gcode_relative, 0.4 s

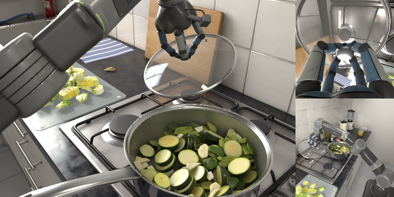R 712 19 1099, 37 1 -93, -70 67 -27, 14, tips 0 -16 144, 13 0 145, 0 14 146, -13 0 145. Camera 201 -478 1370, 53 68 -50, 78 -62 -2

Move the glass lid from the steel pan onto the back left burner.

G91 G1 X5.7 Y5.9 Z-43.1 A0.2 B1.7 C0.1 S0.0
M100 (index) 0.0 1.2 1.0
